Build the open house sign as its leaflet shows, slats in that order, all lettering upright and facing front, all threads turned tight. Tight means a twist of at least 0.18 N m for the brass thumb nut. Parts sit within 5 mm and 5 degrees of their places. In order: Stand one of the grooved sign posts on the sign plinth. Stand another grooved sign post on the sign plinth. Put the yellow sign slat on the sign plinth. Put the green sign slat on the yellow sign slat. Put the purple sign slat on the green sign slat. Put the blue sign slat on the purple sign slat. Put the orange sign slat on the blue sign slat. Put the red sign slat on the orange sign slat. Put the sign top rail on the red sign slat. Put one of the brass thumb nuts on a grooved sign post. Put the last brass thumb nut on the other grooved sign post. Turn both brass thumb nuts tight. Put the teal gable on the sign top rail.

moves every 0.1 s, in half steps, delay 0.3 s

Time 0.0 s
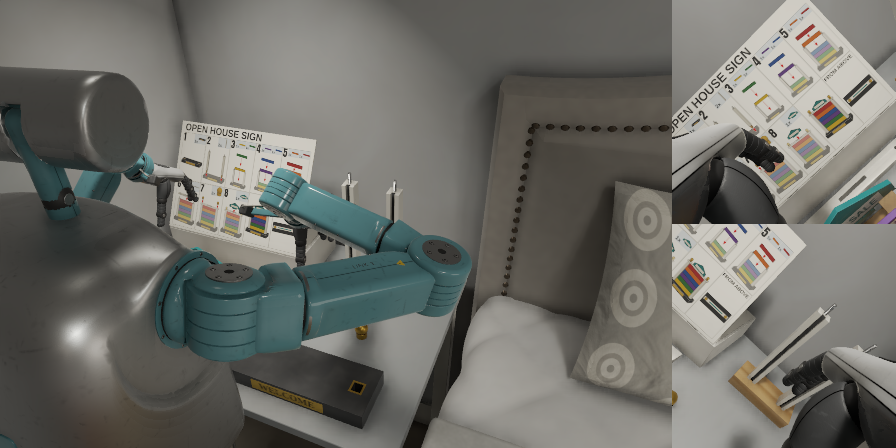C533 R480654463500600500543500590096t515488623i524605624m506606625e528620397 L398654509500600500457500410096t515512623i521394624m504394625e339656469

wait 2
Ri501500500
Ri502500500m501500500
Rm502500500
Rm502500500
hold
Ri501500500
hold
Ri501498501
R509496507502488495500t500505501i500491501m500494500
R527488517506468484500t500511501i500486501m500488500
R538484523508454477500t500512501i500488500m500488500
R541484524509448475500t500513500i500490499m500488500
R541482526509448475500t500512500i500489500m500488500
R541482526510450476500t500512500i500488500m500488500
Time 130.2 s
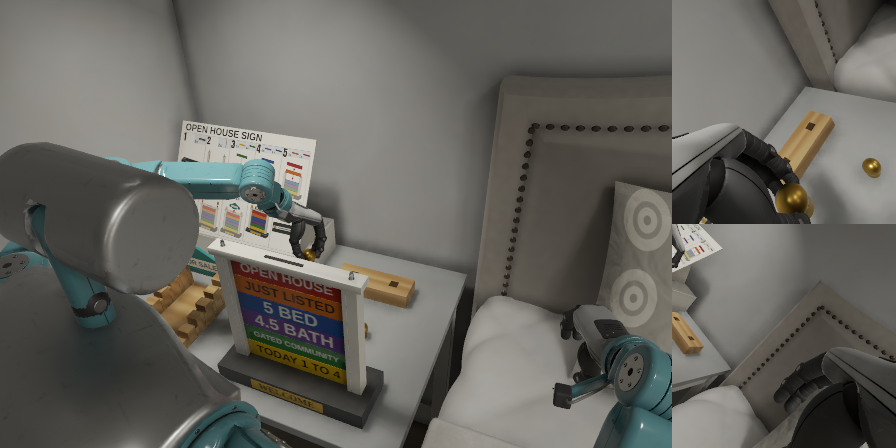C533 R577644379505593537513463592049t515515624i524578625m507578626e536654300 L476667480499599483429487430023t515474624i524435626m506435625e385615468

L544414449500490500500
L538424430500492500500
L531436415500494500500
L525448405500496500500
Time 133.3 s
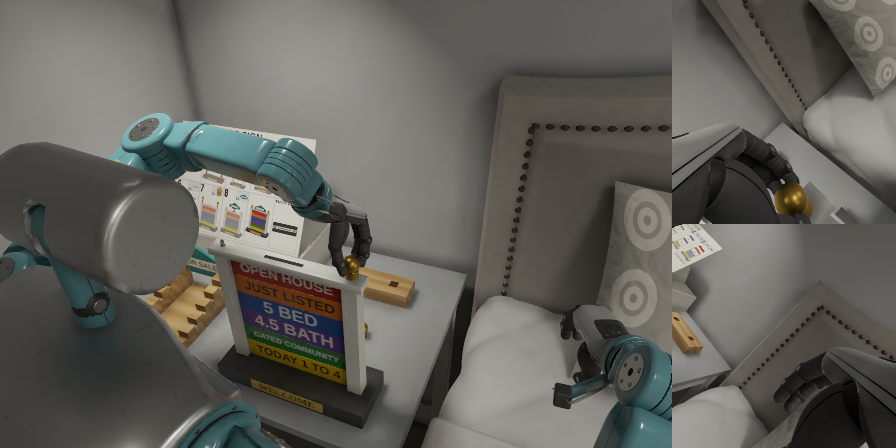C533 R577644379505593537513463592049t515515624i524578625m507578626e536654300 L498633423504598481441487420025t515475624i524435625m506435625e419589452

Lm500494500
Lt500502500
hold
Lm501499501
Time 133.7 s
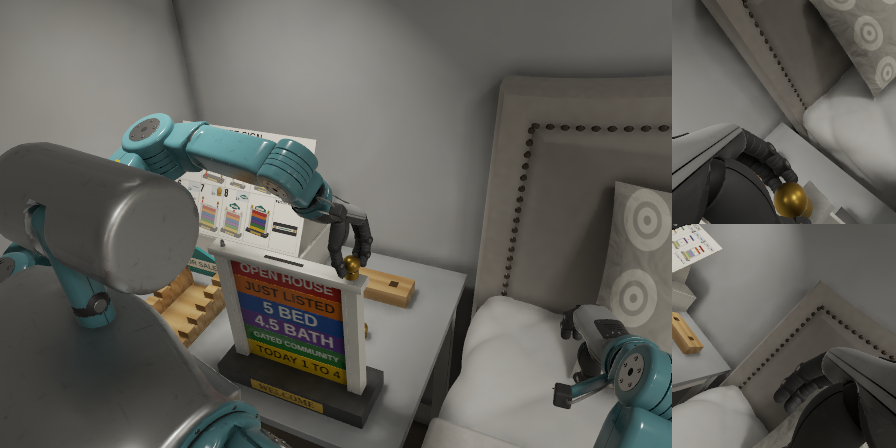C533 R577644379505593537513463592049t515515624i524578625m507578626e536654300 L498633423504598481441487420033t515478624i524430626m506431625e419589452

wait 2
L500466504
L497438512501500497500t500502500i500498500m500498500
L483450531501510493500
L469484554503522488500
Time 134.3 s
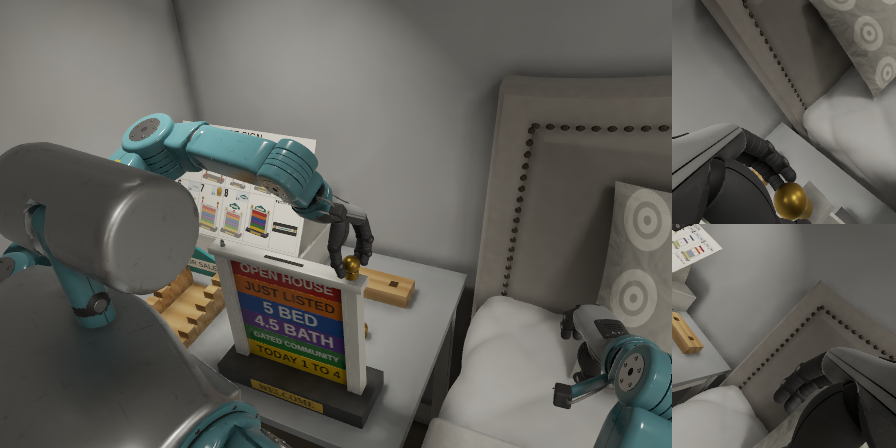C533 R577644379505593537513463592049t515515624i524578625m507578626e536654300 L498631424504598481441487420038t515479624i524427626m507427626e419588452

L459520574506530484500
L454542580507536482500e393558560
L451554584507538480500e381566552
L451554584506538478500
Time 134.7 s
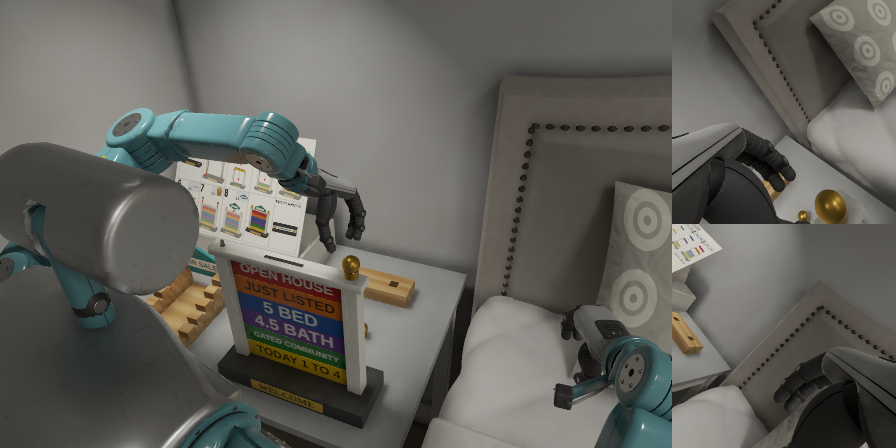C533 R577644379505593537513463592049t515515624i524578625m507578626e536654300 L493626434510598483430495429041t515481624i524425626m507425626e407590459

L449554585506538478500
L449556585507538480500
L452556586507538480500
L453554585507540480500
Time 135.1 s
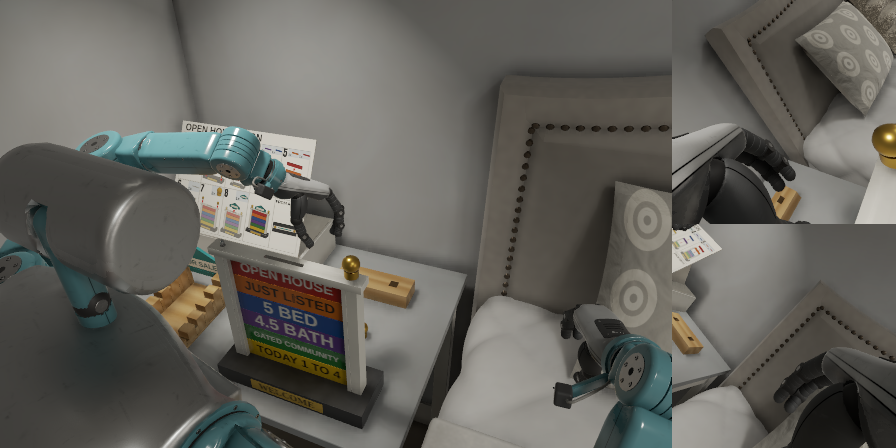C533 R577643379505593537513463592049t515515624i524578625m507578626e536654300 L483637452520597484413510451041t515481624i524425626m507425626e382605468

L453554585507538480500
L457556583509536479500
L472570573509534481500
L490584559507532482500
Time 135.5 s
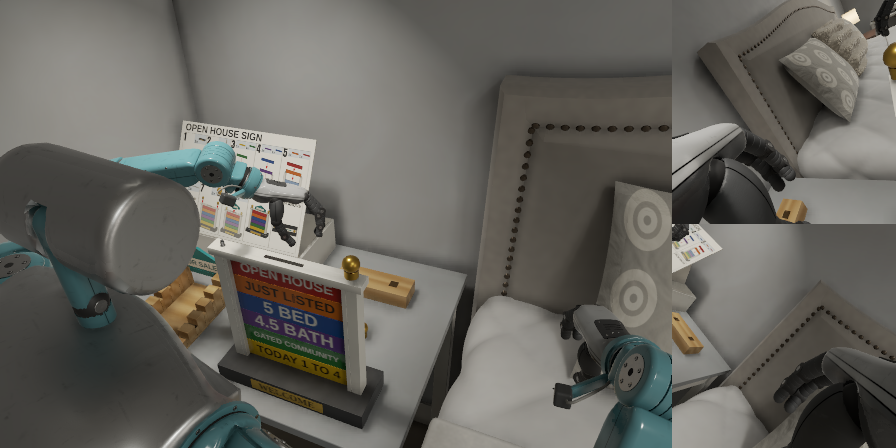C533 R577644379505593537513463592049t515515624i524578625m507578626e536654300 L474647467528594481406523474041t515481624i524425626m507425626e368615467

L518594532505524487500e538560497
L542596506503514492500e551552498
L557592485503508497500
L562588476
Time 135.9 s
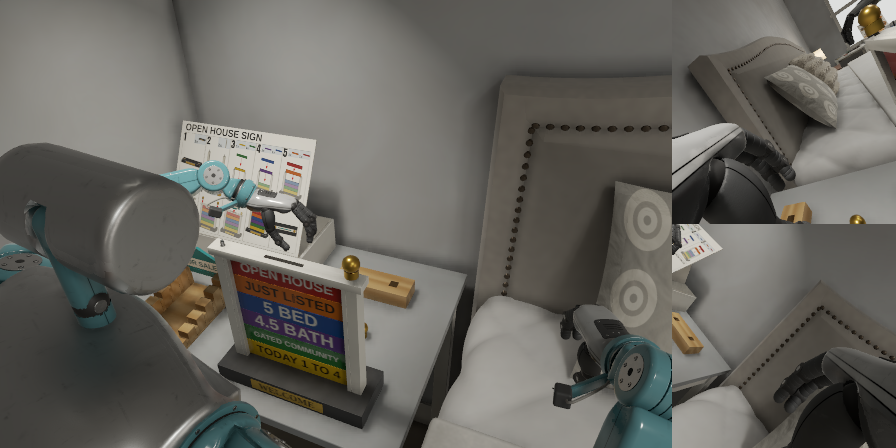C533 R577644379505593537513463592049t515515624i524578625m507578626e536654300 L470662481537590478407537497041t515481624i524425626m507425626e364628465

L564584473
L564584473
L563584474
L559582475e568540476
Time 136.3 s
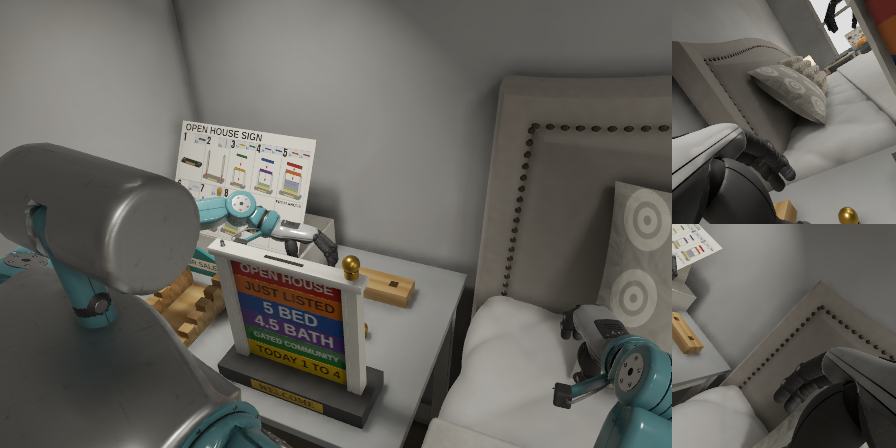C533 R577644379505593537513463592049t515515624i524578625m507578626e536654300 L483684478537590477408539503041t515481624i524425626m507425626e379641464

L547576478
L533566482
L518540490
L507514497
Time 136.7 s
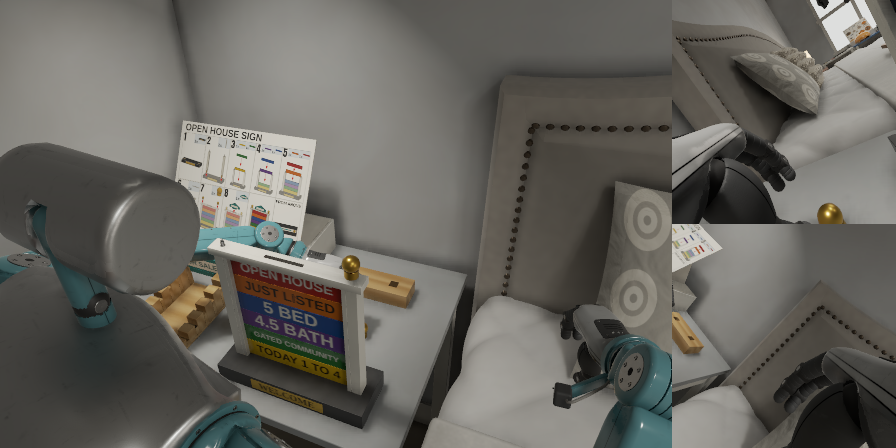C533 R577644379505593537513463592049t515515624i524578625m507578626e536654300 L496701472537590477408539503041t515481624i524425626m507425626e393650458

hold
hold
hold
L507518495
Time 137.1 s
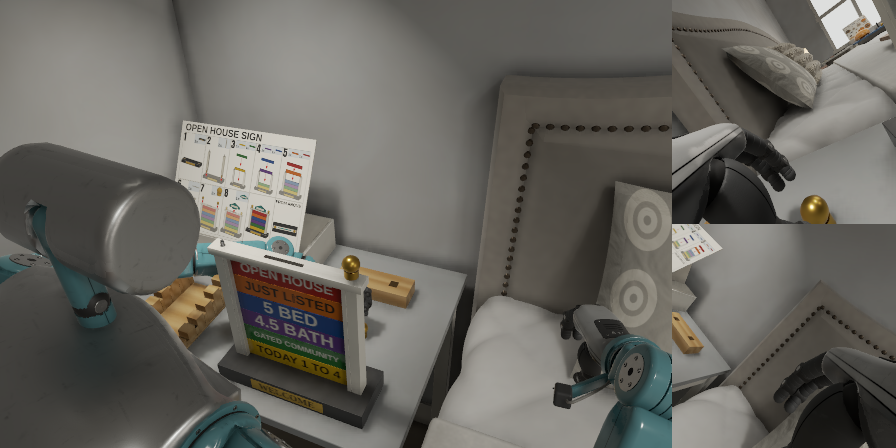C533 R577644379505593537513463592049t515515624i524578625m507578626e536654300 L498706471538590478408539503041t515481624i524425626m507425626e397653456

L513536490
L519546488
L519540490
L512528493
hold
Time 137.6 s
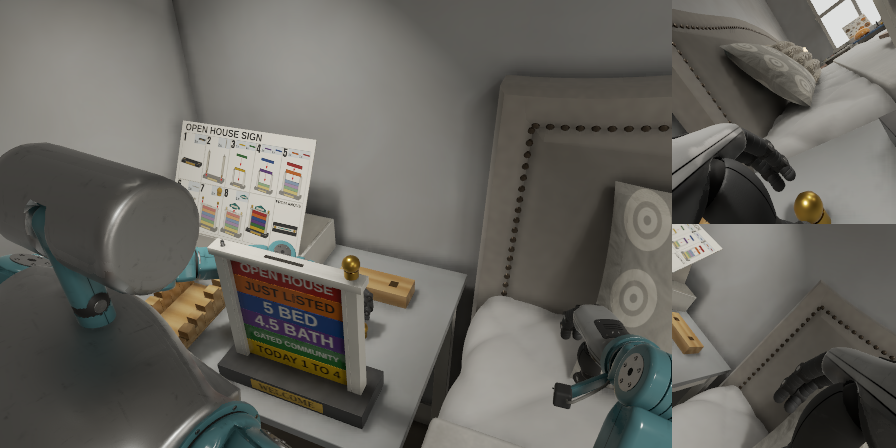C533 R577644379505593537513463592049t515515624i524578625m507578626e536654300 L499710470537590477408539503041t515481624i524425626m507425626e399655454

hold
Lt500497501i500503500m500504500
Lt500495501i500505500m500506500
Lt500495500i500506500
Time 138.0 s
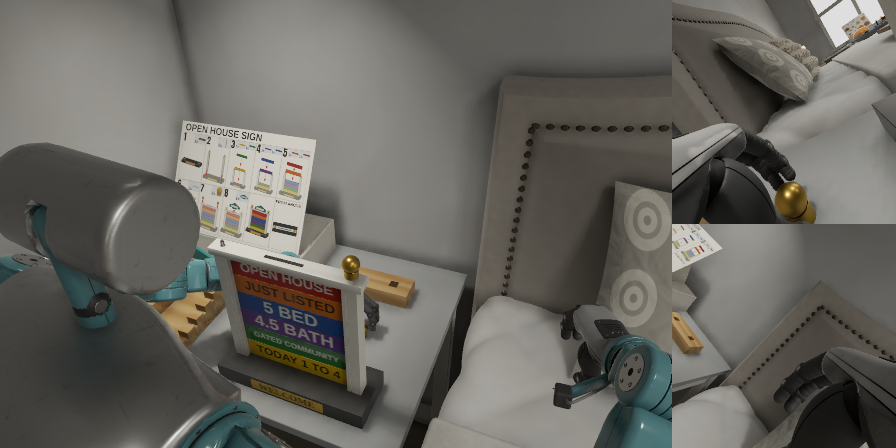C533 R577644379505593537513463592049t515515624i524578625m507578626e536654300 L502716469538590477408539503041t515481624i524425626m507425626e404658450

Lt500494500i500506500m500506500
Lt500494500i500506500m500506500
Lt500495500i500506500m500506500
Lt500499499i500501499m500501499
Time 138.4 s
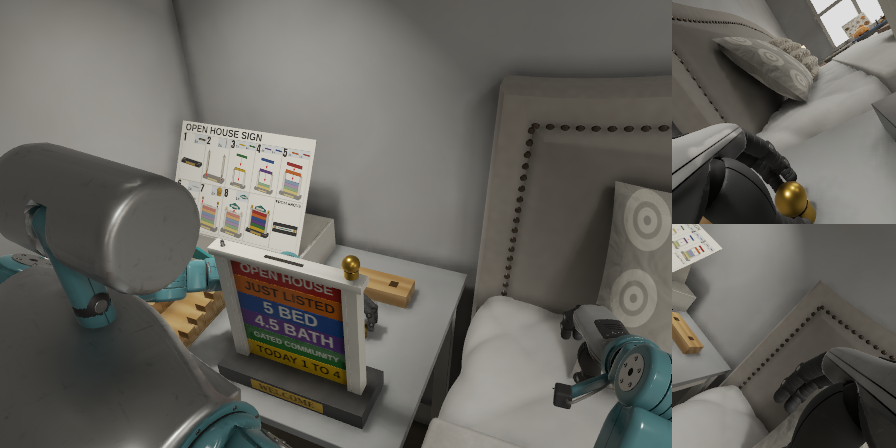C533 R577644379505593537513463592049t515515624i524578625m507578626e536654300 L502716469538590478408539503033t515477625i524429626m507430626e404658450

Lt501492498i499503499m499503498
Lt501485496i499506498m499506497
Lt502480494i499509498m499509497
L500496500m500508497
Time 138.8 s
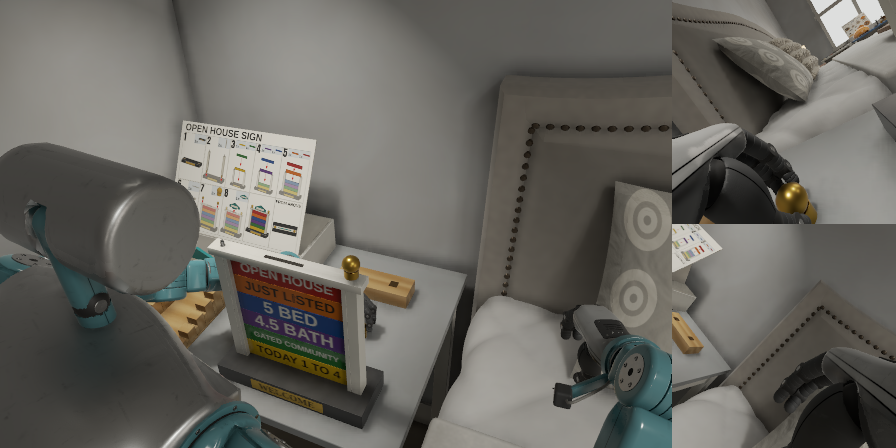C533 R577644379505593537513463592049t515515624i524578625m507578626e536654300 L502716469538590478408539503026t515475625i524433625m507434626e404658450

L500478500i499510497m500508497
L500456500
L500446500
L500450500e480468526
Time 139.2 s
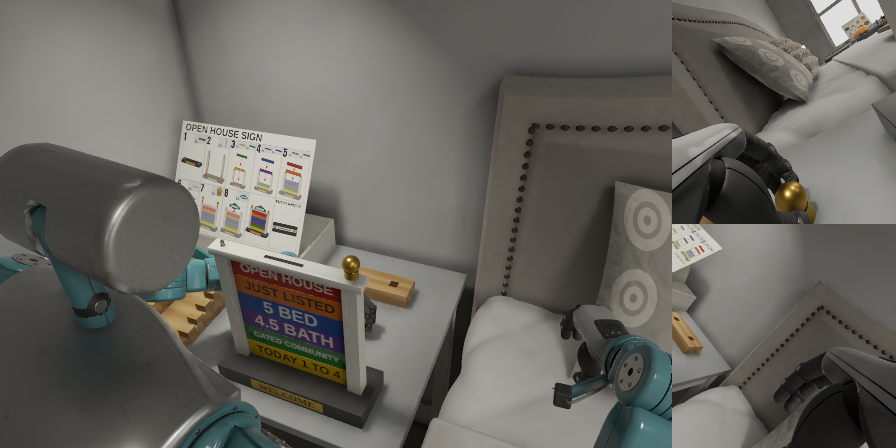C533 R577644379505593537513463592049t515515624i524578625m507578626e536654300 L502716469537590478408539503022t515472624i524434625m506435625e404658450

L500468500
hold
hold
hold
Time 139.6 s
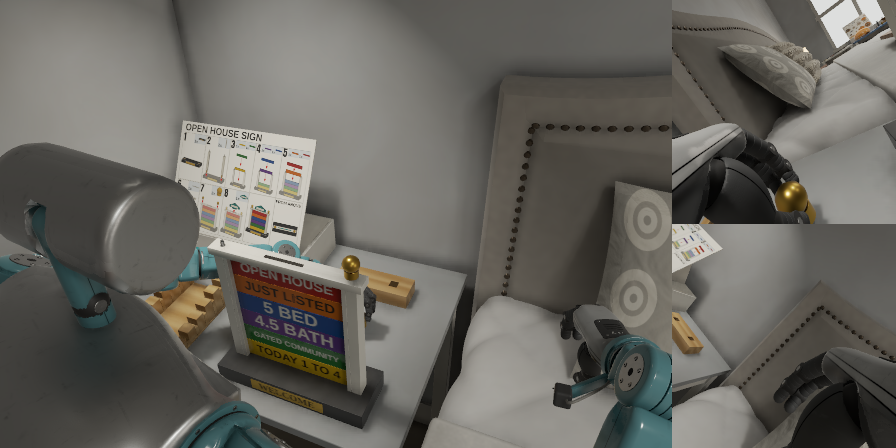C533 R577644379505593537513463592049t515515624i524578625m507578626e536654300 L502705469538590478408539503022t515472624i524434625m506435625e399652456

L480460509500504500500
L457418516500508500500
L447398523501508502500
L448402520499508503500
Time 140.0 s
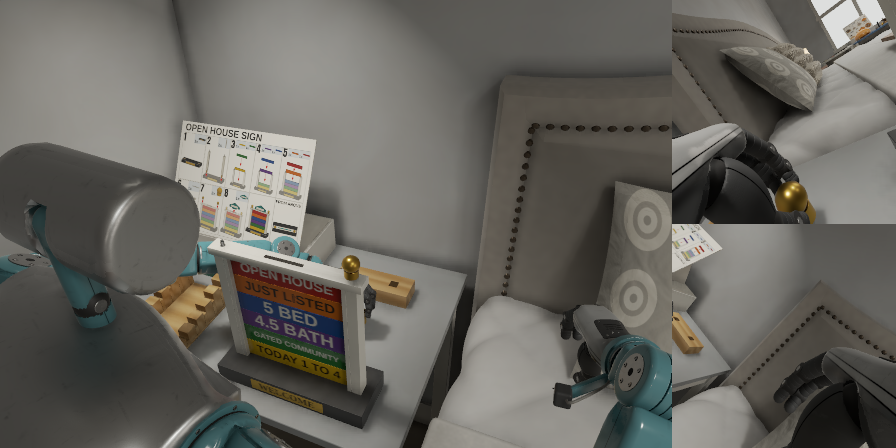C533 R577644379505593537513463592049t515515624i524578625m507578626e536654300 L501702469537590477408539504022t515472624i524434625m506435625e397651457

L448402520498510501500e450446526
L448400520498510501500
L448400520500510500500
L447400518500510500500
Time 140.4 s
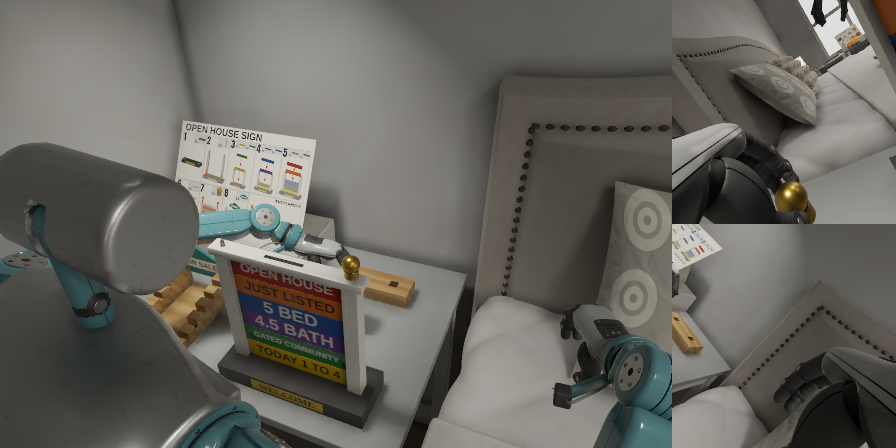C533 R577644379505593537513463592049t515515624i524578625m507578626e536654300 L491684473535590476408538508022t515472624i524434625m506435625e387642463

L445402513498512501500
L441406505498518501500e467458505
L435412491499526503500e471458504
L432416477499532503500e475462502
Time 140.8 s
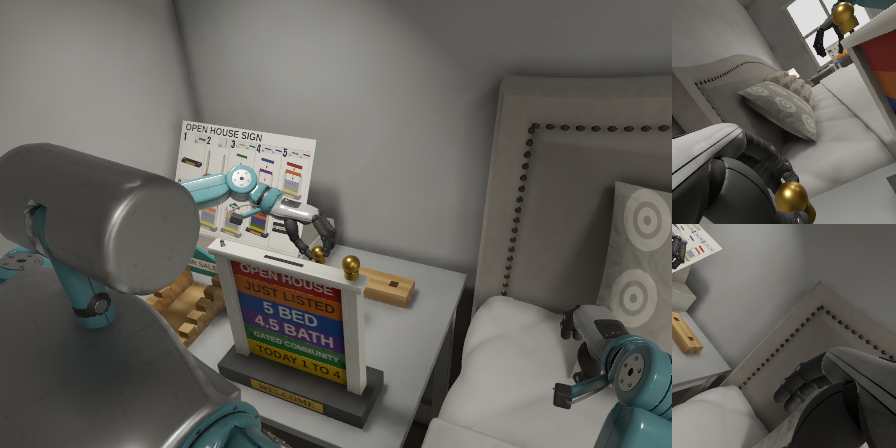C533 R577644379505593537513463592049t515515624i524578625m507578626e536654300 L478660477533590473409538516022t515472624i524434625m506435625e376630467

L428426463499538503500
L426434453499542503500
L426438444499546503500
L428442442499548503500
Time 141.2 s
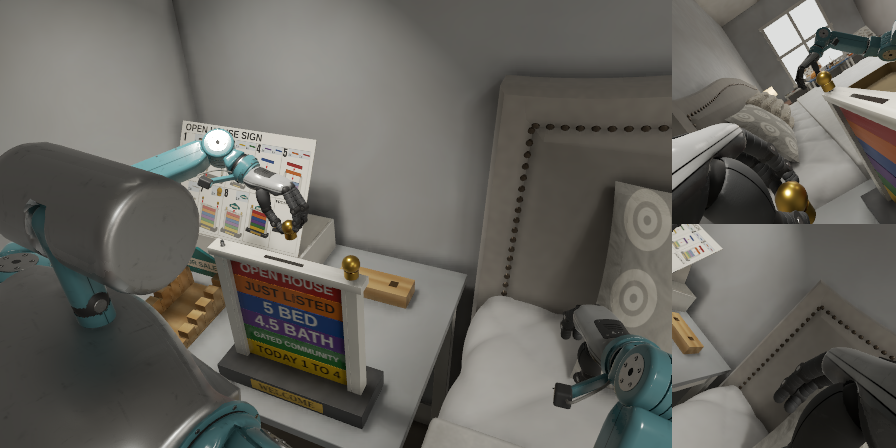C533 R577644379505593537513463592049t515515624i524578625m507578626e536654300 L463643472525591466414537535022t515472624i524434625m506435625e370623467

L426442442499548503500e489476500
L428448443497544503500
L443474452497536503500
L460502467499526503500
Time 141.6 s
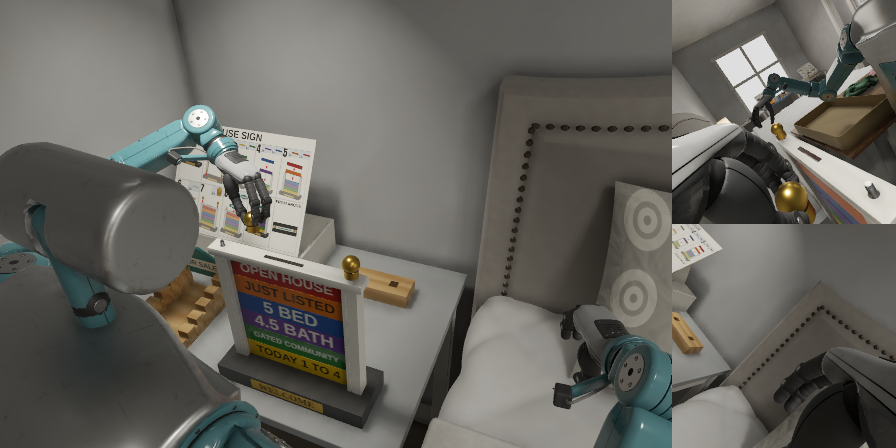C533 R577644379505593537513463592049t515515624i524578625m507578626e536654300 L447630460512591461429536561022t515472624i524434625m506436625e367618467

L480510484498516501500
L494504496498506501500
hold
hold
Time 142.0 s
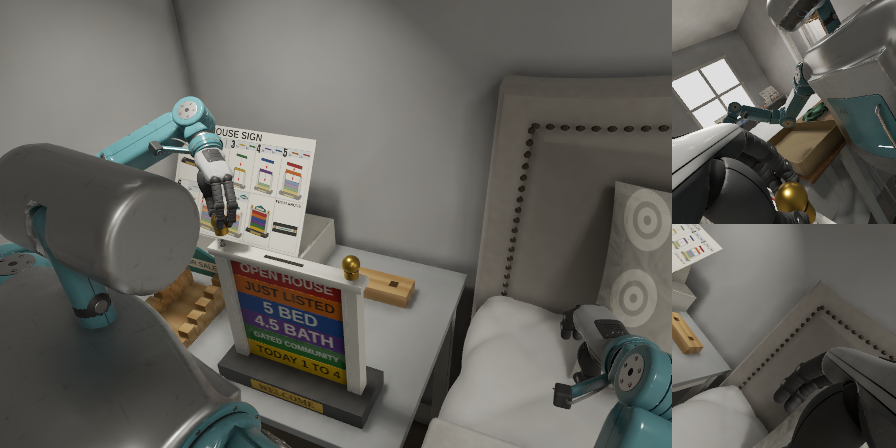C533 R577644379505593537513463592049t515515624i524578625m507578626e536654300 L437628453503591459442535574022t515472624i524434625m506436625e364618467

L501510497501500502500
L503520497503500503500
L503520497503500503500
L502516499
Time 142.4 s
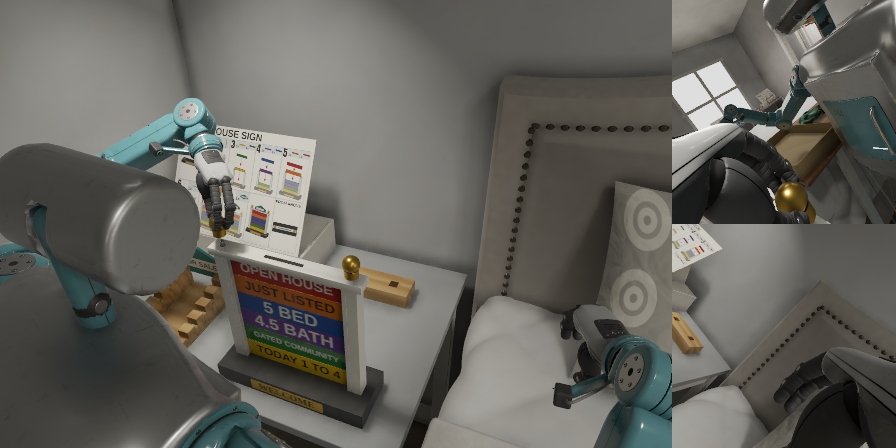C533 R577644379505593537513463592049t515515624i524578625m507578626e536654300 L437628452502591458442535574022t515472624i524434625m506436625e365618467

L500514500
L500514500
L500508500
hold
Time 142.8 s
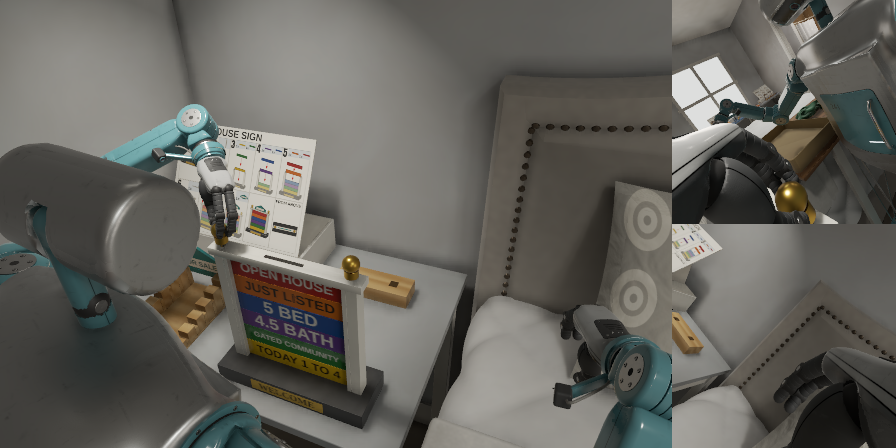C533 R577644379505593537513463592049t515515624i524578625m507578626e536654300 L438632452501592460442533574022t515472624i524434625m506436625e364619466

hold
Lt501491498i499505499m500504499
L500504500t500501500i500501500m500501500
Li500499500m500499500
Lt500501500i500498500m500498500
Lt500502500i500498500m500497500
Lt500503500i500497500m500497500
Lt500506500i500495500m500494500
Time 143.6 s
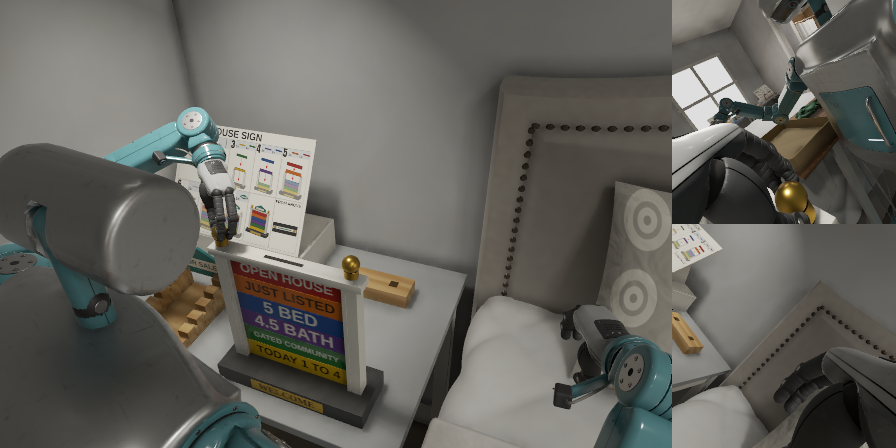C533 R577644379505593537513463592049t515515624i524578625m507578626e536654300 L438633452501592460442533574025t515474624i525433625m506434625e364620466

Li499496500
Lm500496500
hold
hold
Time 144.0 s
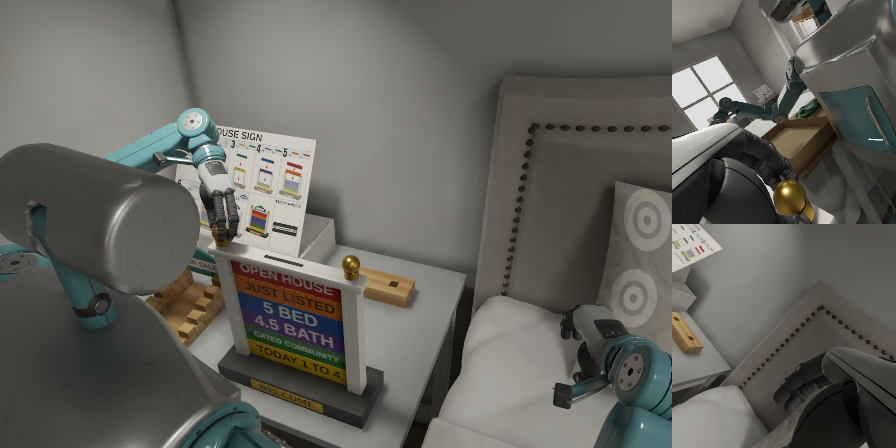C533 R577644379505593537513463592049t515515624i524578625m507578626e536654300 L438634452501592460442533574034t515477624i525428625m506430625e364620466

hold
R500496500 L500496500
R499486498e498480490 L499486498e507504497
R499470498e497460484 L499470498e512502493
R499456498e497448484 L499458498e518492490
R497450499502500499500e500444489 L499450498e520486491
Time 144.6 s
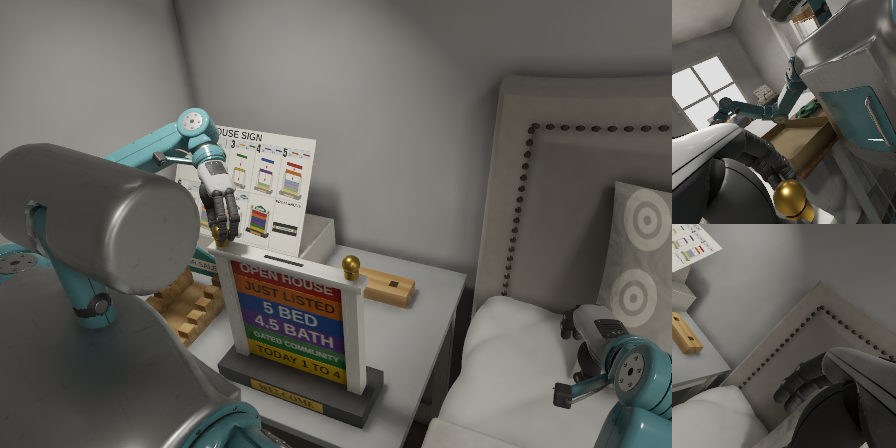C533 R577643379505593537513463592049t515515624i524578625m507578626e537652299 L438633452501592460442533574038t515480624i524427625m506427625e365620466

R500448500e499444492 L500448500e520482491
R500452500e498448494 L500454500e516476491
R500458500e497452497 L500458500e513472490
R500460500e496452495 L500460500e513472490
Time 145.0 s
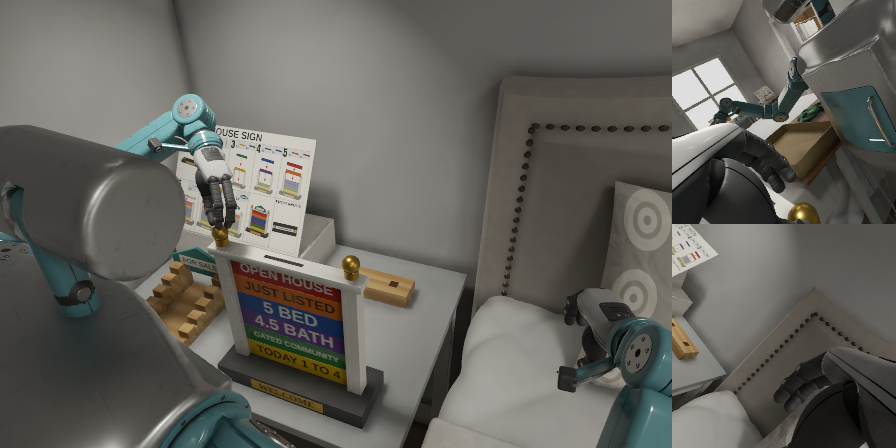C533 R577635378505593537513462592049t515515624i524578625m507578626e536644297 L437625452501592460442533574038t515480624i524427625m506427625e368619465

R500460500e496452495 L500460500e513470490
R500458500e497452497 L500458500e513468490
R501460502e497452499 L500458500e513468490
R501458502e497452499 L500458500e515468489
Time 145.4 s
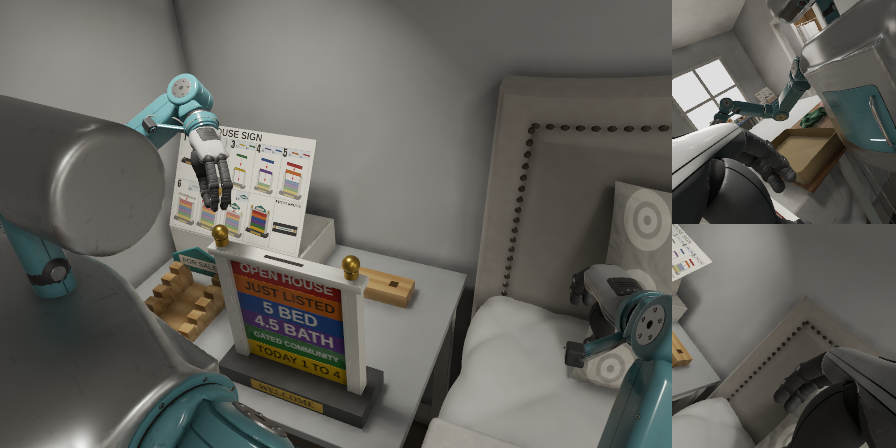C533 R577625378505592538513462592049t515515624i524578625m507578626e536633296 L437615452501592460442533574038t515480624i524427625m506427625e371613463

R500458500e497452497 L501460502e515468489
R500460500e497452497 L503460501e517470489
R500468500498500501500e496456495 L503466501e515474489
R501480502e496466495 L500478500e513484490
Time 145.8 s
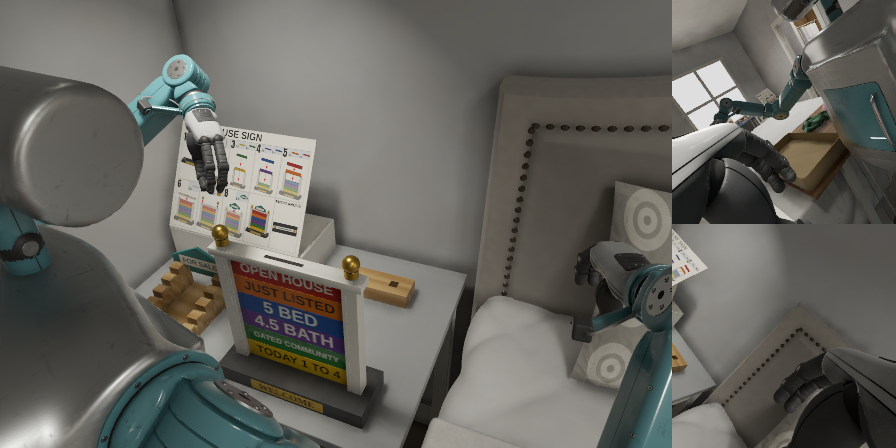C533 R577616379505592538513462592049t515515624i524578625m507578626e535622295 L437606452501592460442533574038t515480624i524427625m506427625e374606461

Re497482497 L500492500e512498493
hold
hold
hold
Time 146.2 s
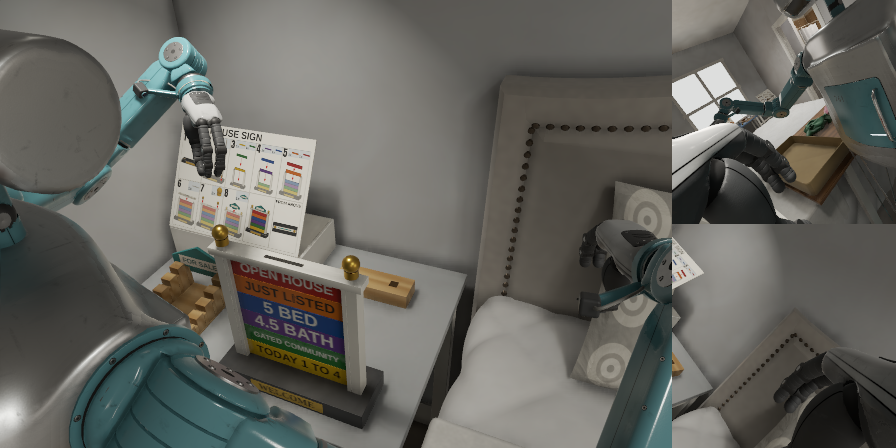C533 R577609379505593537513463592049t515515624i524578625m507578626e534613294 L437599452501592460442533574038t515480624i524427625m506427625e377601458

L500498500
Rt500501500i500499500m500499500 Li500499500m500499500
R493480518494494500500t501504500m500498499 L505508491519484509500t500503500i500497500m500497500e470482506
R479450548481482501500t501511499i500495500m500494499 L514524477551458524500e435458510
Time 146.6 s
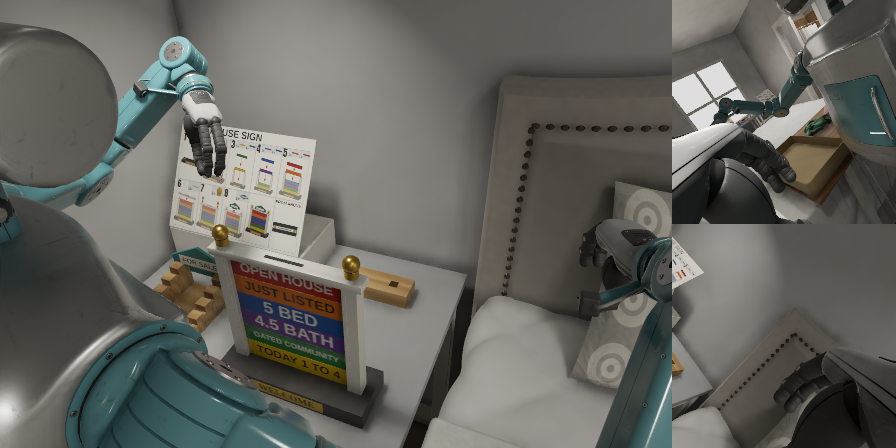C533 R577609379505593537513463592049t515515624i524578625m507578626e534613294 L438599452501592460442533574038t515480624i524427625m506427625e378602458

R467430570471472499500t501504500i500498500m500498500 L515536474563434536500e434452508
R463428577469466498500t500499500 L512536482551416539500
R457436577465454495500i500501500 L509532490534404535500
R447442579466442491500i500501500m500501500 L507528497525398533500
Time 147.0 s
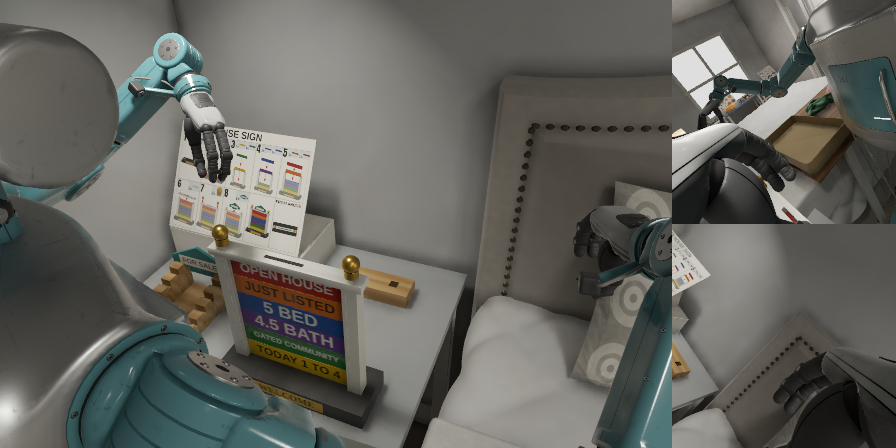C533 R574603385502596529505471596040t515521624i524575625m507575625e539604307 L439603450495598482425508566043t515482624i524424625m506424625e369595459

R435452577465428484500 L505526502517394530500
R426466572465414480500 L502524504509392522500
R422482563471408478500 L498524505504392514500e503474503
R422496552476406475500 L494522507500392506500e493462503
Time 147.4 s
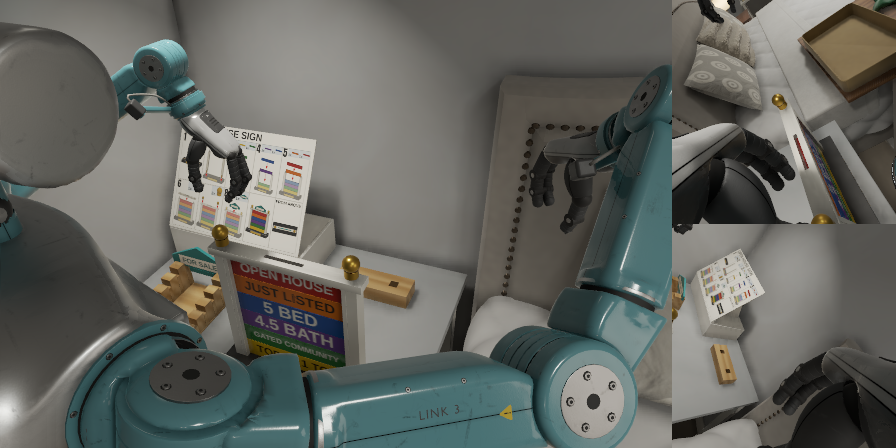C533 R565592398499600507475493596043t515518624i524576625m507576625e540588328 L440609449476597496403476511043t515482624i524424625m506424625e367591460

R425508543481404475500e438440570 L491518508501392502500e493456503
R424518536485402476500e451456544 L491518508500390500500e496456502
R426526529492400482500e472480525 L491520508499390498500e500452500
R424540521496396491500e487498514 L490520507500388500500e504446498
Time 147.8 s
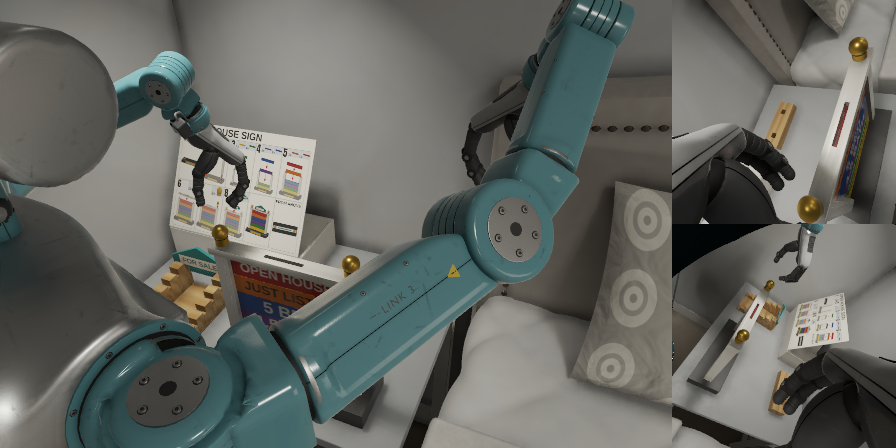C533 R550588411517598490422520560043t515518624i524576625m507576625e528568353 L440614449474594478428466440044t515482624i524424625m506424625e368585461

R425546517498396496500e495510509 L490518507500388500500e514442496
R427550513499396498500e497514508 L489518505500388500500
R427554511500396500500 L489518505502388499500
R426558510499396503500e498518505 L489518505502388499500e520448491
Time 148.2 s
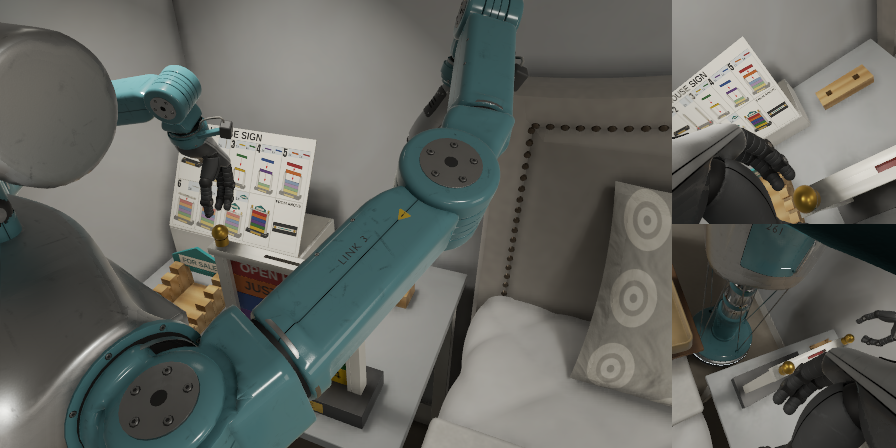C533 R534593418534594504406534492044t515518624i524576625m507576625e521562360 L439618450497594466493465406044t515482624i524424625m506424625e368575461

R429566506498396501500e492474501 L491514504500414500500e515442489
R431568501498396501500e490474502 L494504502500456500500
R429568502501396502500 L497502499500488500500
R429574506499396503500
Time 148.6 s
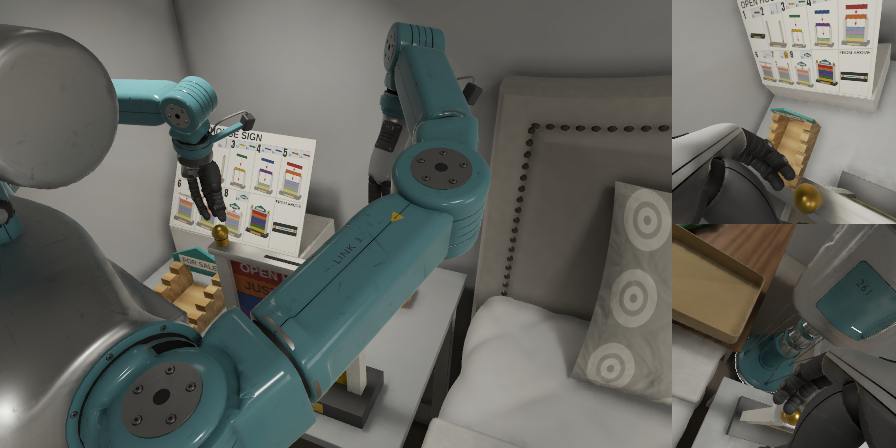C533 R516606422520594528446535423044t515518624i524576625m507576625e520564362 L437623452525594477569466436044t515482624i524424625m506424625e372565459

R446556506500418500500
R472526501500458500500
hold
hold
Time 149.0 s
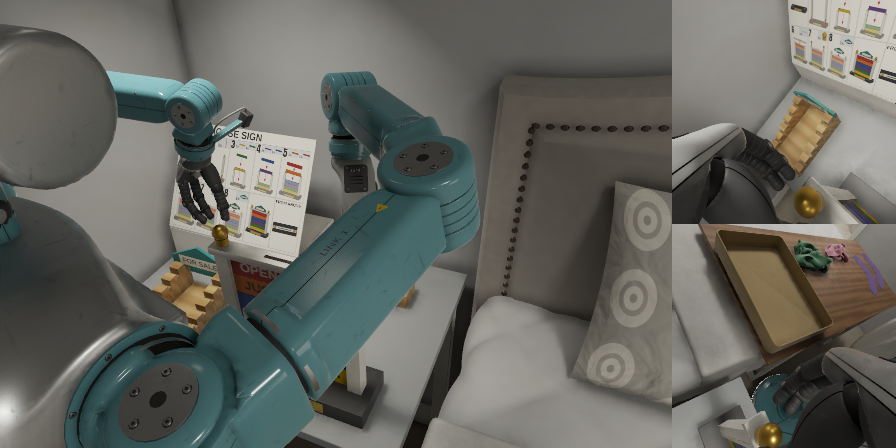C533 R502619423498594534505534406044t515518624i524576625m507576625e519566363 L437623452528594480576466445044t515482624i524424625m506424625e372565459

hold
R501522502t500503500i500497500m500497500e500504500 L500522500t500497500i500503500m500503500
R500544500t500504500i500498500m500498500 L500542500t501496500i500502500m500501500
R500550500t500502500i500498500m500498500 L500548500t501490499i500504499m500504499
